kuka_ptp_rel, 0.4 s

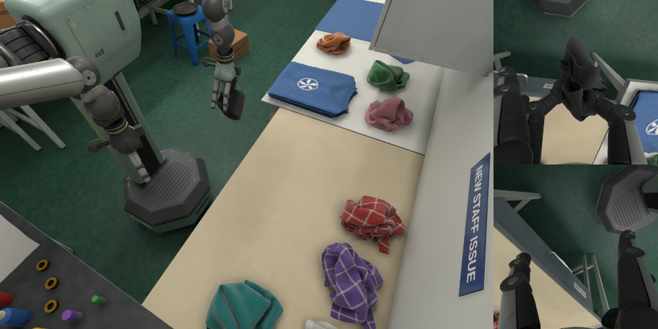R joints 122 54 -120 137 -74 8 20, 383 -246 945, 2 0 -100, -87 50 -2, 126, tips 0 -76 145, 23 71 150, 0 74 146, -23 74 147. L joints 114 36 -116 119 -71 11 82, 459 170 933, 0 0 -100, -4 100 0, 2, tips 0 14 143, 23 -87 142, 0 -6 142, -23 -78 145. Torso joints 706. Base. Camera 939 -494 1592, -32 49 -81, 87 49 -4

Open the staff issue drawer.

R: PTP_REL {A1 -0.02, A2 0.04, A3 -0.03, A4 -0.06, A5 0.01, A6 -0.01, A7 -0.10}
L: PTP_REL {A1 -0.02, A2 -0.07, A3 0.00, A4 -0.07, A5 0.00, A6 0.02, A7 0.00}
L: GRIP(0.0)
SET_base({forward -13.8, left 0.1, turn_left -0.01})
